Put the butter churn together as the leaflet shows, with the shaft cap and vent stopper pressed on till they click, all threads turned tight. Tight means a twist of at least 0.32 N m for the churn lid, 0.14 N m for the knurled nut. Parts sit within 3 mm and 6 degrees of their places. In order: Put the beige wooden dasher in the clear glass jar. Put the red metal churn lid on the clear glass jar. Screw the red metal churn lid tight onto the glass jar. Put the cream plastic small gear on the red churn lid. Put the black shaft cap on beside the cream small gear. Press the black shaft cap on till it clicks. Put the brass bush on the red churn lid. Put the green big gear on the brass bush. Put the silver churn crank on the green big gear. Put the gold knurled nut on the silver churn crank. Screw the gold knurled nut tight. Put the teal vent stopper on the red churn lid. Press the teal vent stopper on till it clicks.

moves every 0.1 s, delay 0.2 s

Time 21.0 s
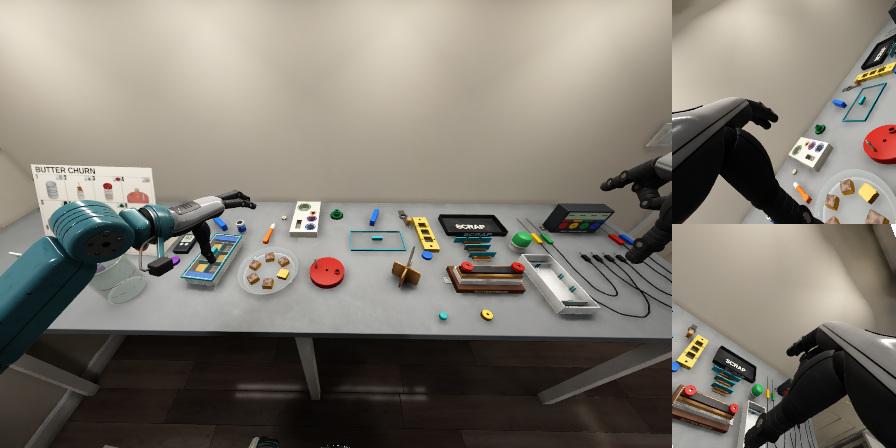C540 R602550313513593533525464590072t515488623i516606624m506544574e636537223 L444586344520591536454541421096t515526616i521381616m504380617e381584258 E508540

L535520514495502505500
L539523516494503506500
L541524517494503506500
L542524516494502505500
L542524516494502505500
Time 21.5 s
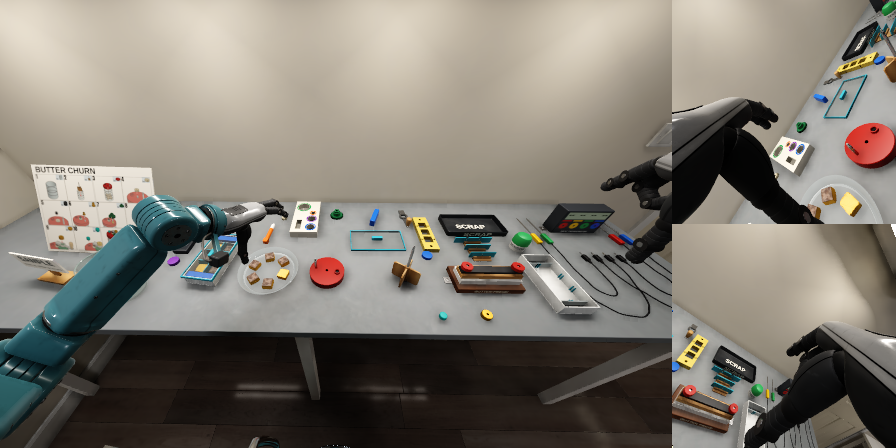C540 R602550313514593533525464590072t515488623i516606624m506544574e636537222 L462597351512596525447528420096t515526616i521381616m504380617e396590275 E508540

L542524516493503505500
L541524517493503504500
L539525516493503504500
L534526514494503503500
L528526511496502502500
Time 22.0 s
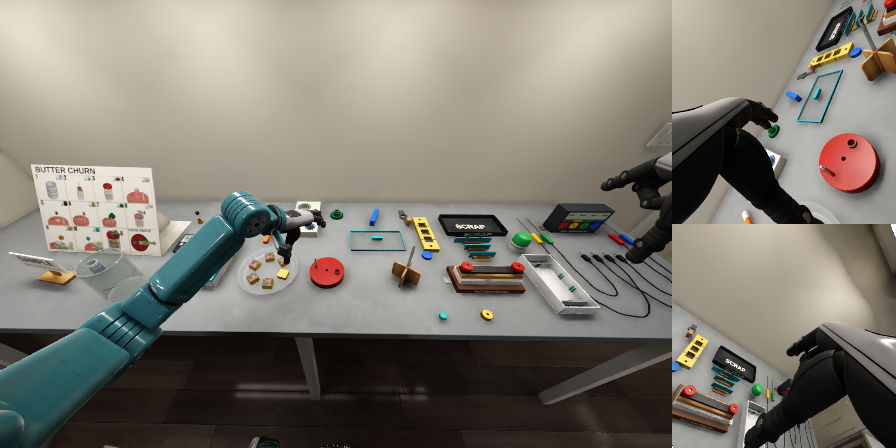C540 R602550313514593533525464590072t515488623i516606624m506544574e636537222 L484611360504599512441512420096t515526616i521381616m504380617e417592289 E508540

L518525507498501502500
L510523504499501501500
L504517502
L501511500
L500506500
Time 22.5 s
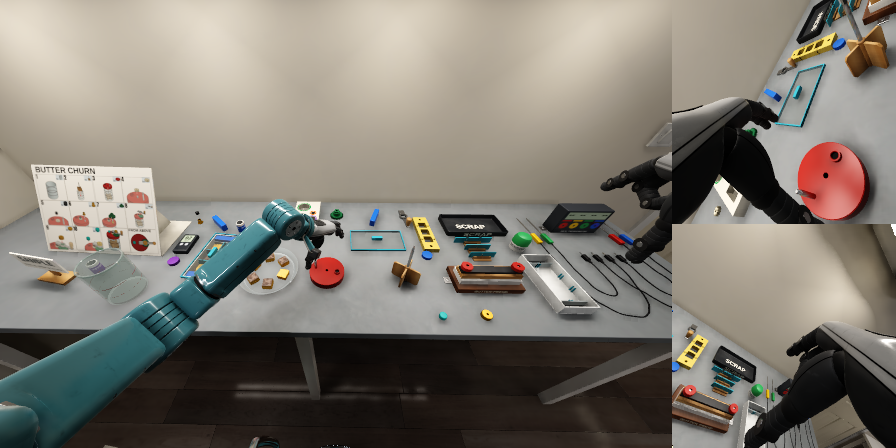C540 R602550313513593533525464590072t515488623i516606624m506544574e636537222 L493623363502600507439506421096t515526616i521381616m504380617e427593292 E508540

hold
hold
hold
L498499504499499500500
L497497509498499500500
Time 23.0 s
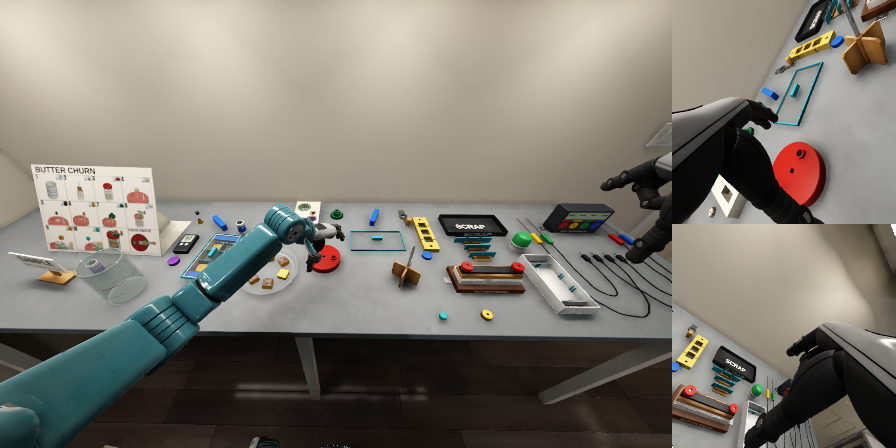C540 R602550313513593533525464590072t515488623i516606624m506544574e636537222 L493625363502600507439507421096t515526616i521381616m504380617e427594291 E508540

L497496517497499501500
L496495523497498501500
L496497524497498501500
L496499522497498501500
L497501515
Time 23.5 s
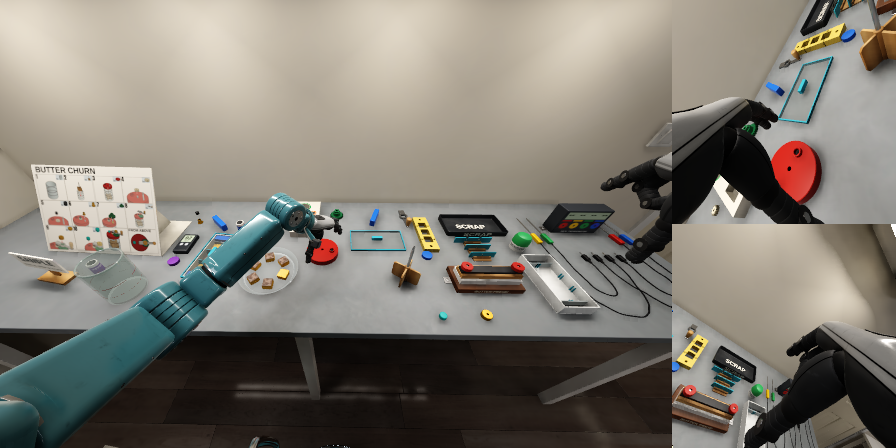C540 R602550313513593533525464590072t515488623i516606624m506544574e636537222 L491623372500600502441502419096t515526616i521381616m504380617e431588297 E508540

L498503508499499500500
L499503503
hold
hold
L499499503
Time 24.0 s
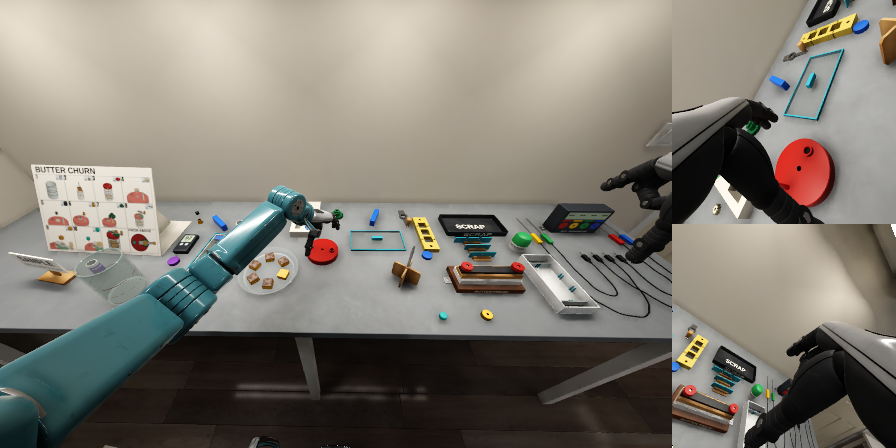C540 R602550313513593533525464590072t515488623i516606624m506544574e636537222 L490624377500600500442500418096t515526616i521381616m504380617e434586299 E508540

L499498507
L498497513500499500500
L497497517
L497499518501499500500
L497500516501499501500
L498502510
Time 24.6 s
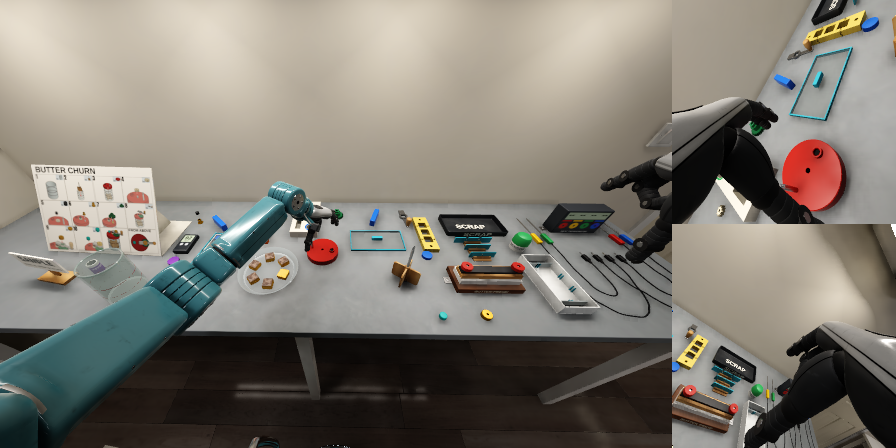C540 R602550313513593533525464590072t515488623i516606624m506544574e636537222 L489623383500600500443500418096t515526616i521381616m504380617e438581303 E508540

L499503505
hold
L500501501
hold
hold
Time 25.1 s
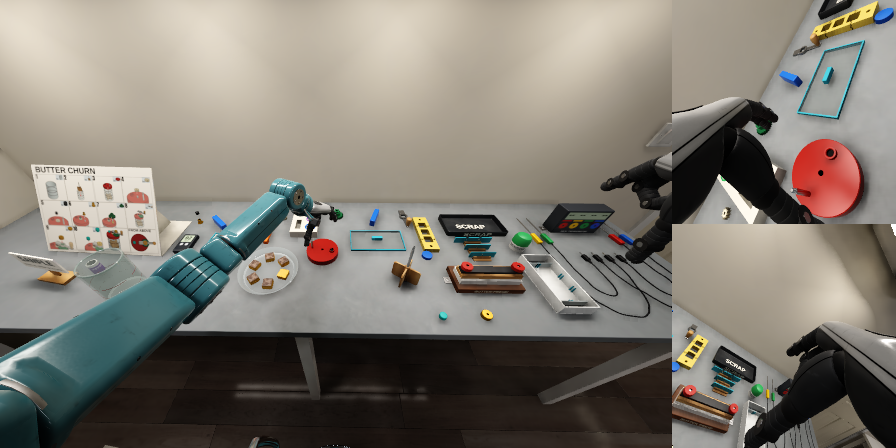C540 R602550313513593533525464590072t515488623i516606624m506544574e636537222 L488624387499600500444500417096t515526616i521381616m504380617e440579304 E508540

L500503500
L500508500501500499500
L500515499502500499500
L500520499503500499500
L500524499503500499500
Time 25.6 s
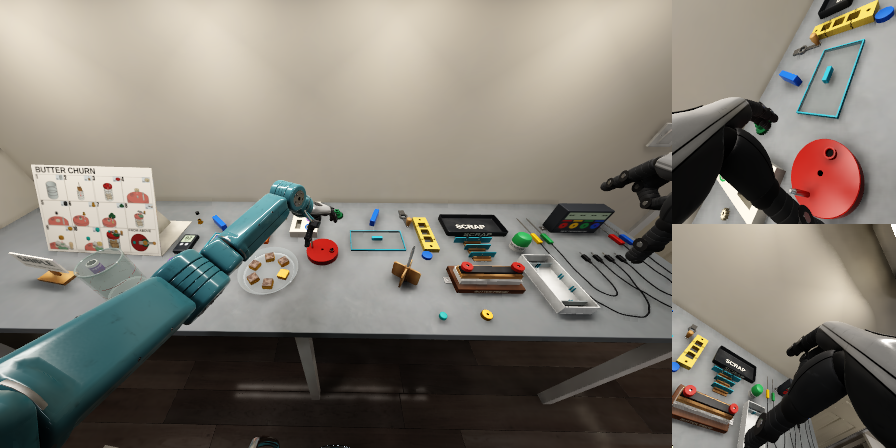C540 R602550313513593533525464590072t515488623i516606624m506544574e636537222 L488626387500600501444501417096t515526616i521381616m504380617e440580303 E508540

L501527500503500499500
L501527500
L500524500502500500500
L500519500
L500516500
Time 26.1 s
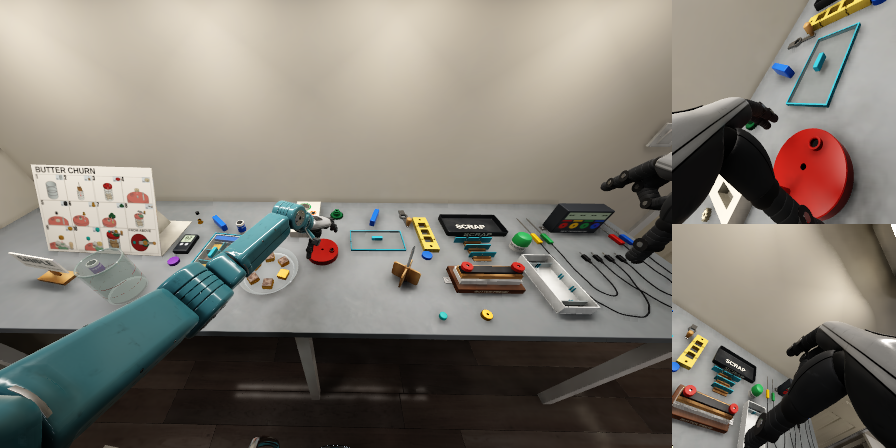C540 R602550313513593533525464590072t515488623i516606624m506544574e636537222 L488640387502600505444505417096t515526616i521381616m504380617e442584300 E508540

L500510500
L501506500
L500503500
hold
hold
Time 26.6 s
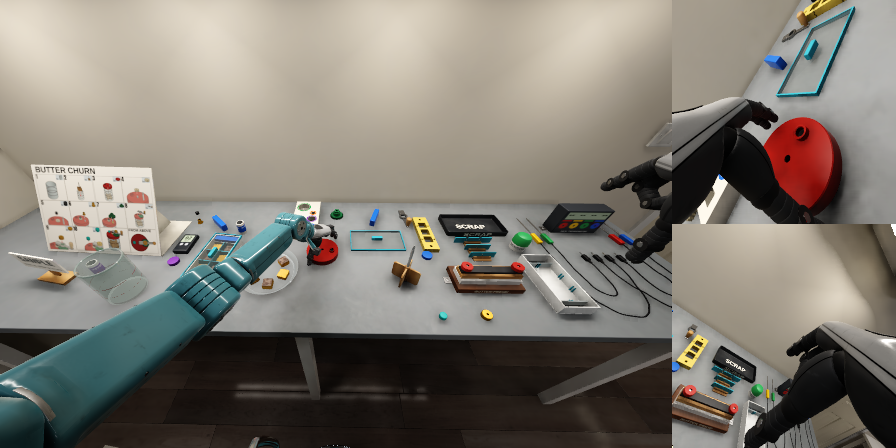C540 R602550313513593533525464590072t515488623i516606624m506544574e636537222 L488646387501600506444506417096t515526616i521381616m504380617e445585300 E508540

Lt500498501i500505503m500504502
Lt500495503i500507504m500506504
Lt500495503i500507504
Li500506503m500505503
Lt500498501i500505503m500506503
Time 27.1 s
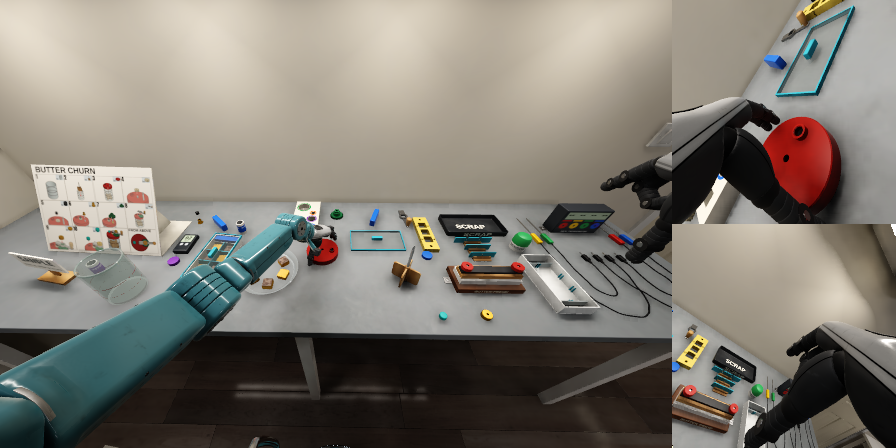C540 R602550313513593533525464590072t515488623i516606624m506544574e636537222 L488646387501600507444506417096t515522618i521387620m504385621e445585300 E508540

Lt500498501i500504503m500505503
Lt500498501i500504502m500505502
Lt500497502i500506503m500505502
Lt500495503i500501500m500505501
Lt500499501m500504501
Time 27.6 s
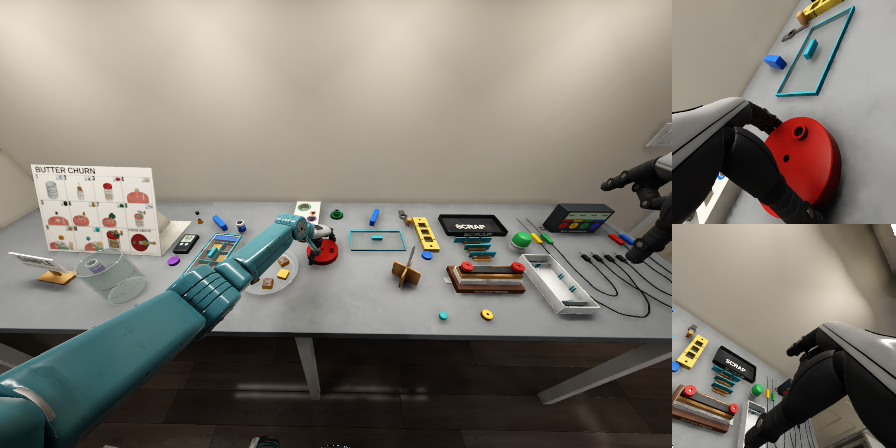C540 R602550313513593533525464590072t515488623i516606624m506544574e636537222 L488646387501600507444506417096t515519620i521393623m504393624e445585300 E508540

Lt500499500m500506501
Lt500492502i500503501m500502500
Lt500487504i500506502m500503500
Lt500483505i500509503m500505501
Lm500507501
hold
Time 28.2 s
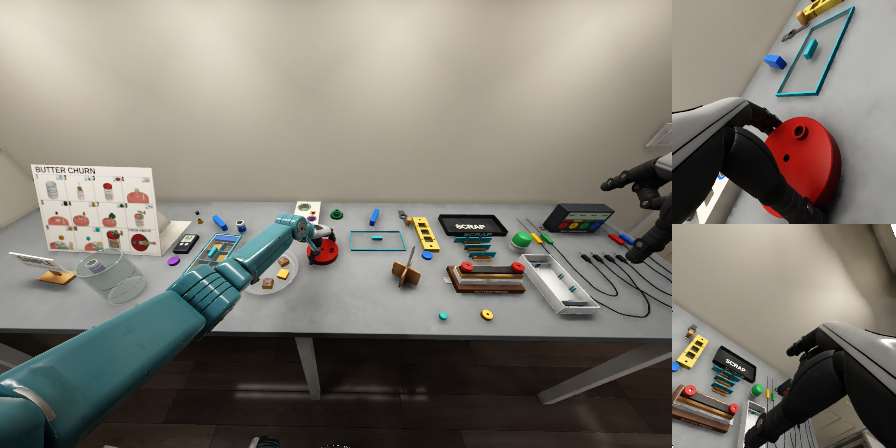C540 R602550313513593533525464590072t515488623i516606624m506544574e636537223 L488646387501600506444506417096t515516621i521393623m504395625e445585300 E508540

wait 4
R496500504500497500500t500505501i500495501 L500500500
R491500509499493500500t500511501i500489501 L500497500
R483500517499487499500t500512501i500489501 L500491500
R476500524499482498500t500511499i499488495 L500485500
R469500530498477498500t500510494i499487487 L500479500
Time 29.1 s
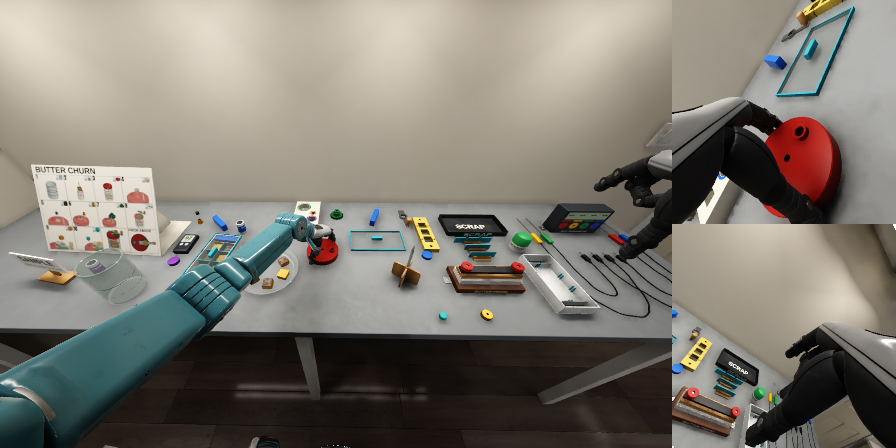C540 R599550315511594533518465592060t515495624i516597625m506544574e635537226 L488645387501600506444506417096t515516622i521393623m504395625e444585300 E508540

R466501533497474498500t500512487i501486483 L500474500
R466505534497473499500t500511484i501489488 L500473501
R467511533497474499500t501509488i502490495 L501476500
R471521530496477499500t501511494i501490499 L500482500
R474530526495480498500t501510497i501494499 L500489500
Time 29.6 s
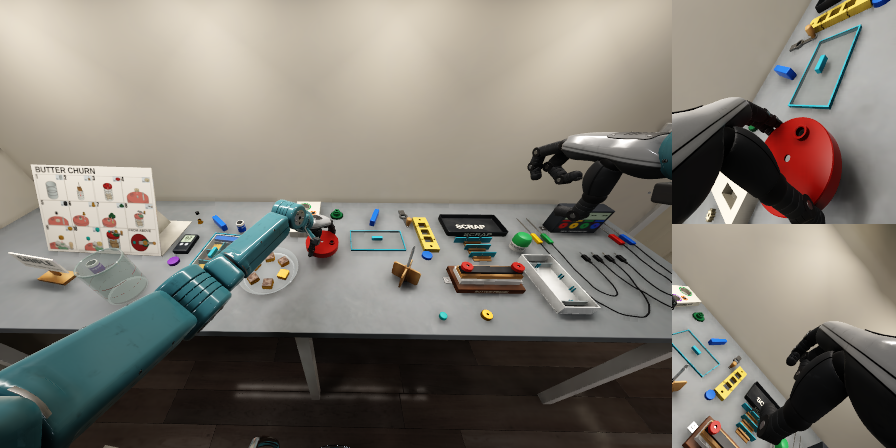C540 R582551332500595531475470592031t516514611i516576608m506544574e632535243 L488633387501600507444506417096t515516622i521393623m504395625e440584301 E508540

R476537524495482498500t500505499i500495500e489505529 L500495500
R477542523494483498500
R478544522494484498500i500498500
R478545522494484498500t500501500
R478543522494483498500t501503500
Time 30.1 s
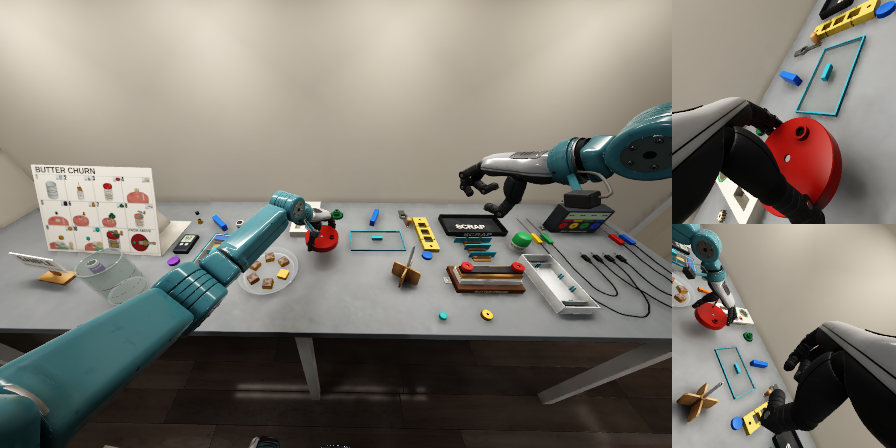C540 R568570345494598519443481580017t516523606i517567608m506544574e625539261 L488629386501600507444506417096t515516622i521393623m504395625e439584301 E508540

R478543522494484497500t500501500
R480543519495486497500t501503499i501496498m500500499 Lt500487503i499509503
R484541516496488498500t500502500i500499500m501500500
R490536511498492499500t500503499i500497499e481515516 L500499500
R494529506499495499500t500501501i499502501m500500501
